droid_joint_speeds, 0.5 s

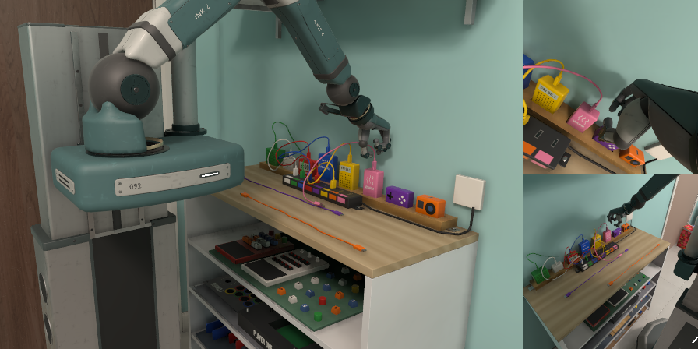R joints -88 41 98 -7 5, 60 663 137, -5 18 -98, 10 98 18, 6, tips 17 32 107, 18 62 108, 7 43 70. Torso joints 712. Base. Camera 813 -273 376, -78 58 -24, 60 80 1

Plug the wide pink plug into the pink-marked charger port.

[0.01, -0.08, 0.09, 0.00, -0.01, 0.95, 0.000, 0.000, 0.000, 0.000, -0.002, -0.002, 0.000, -0.001, 0.003, 0.000, 0.000, 0.000, 0.000]
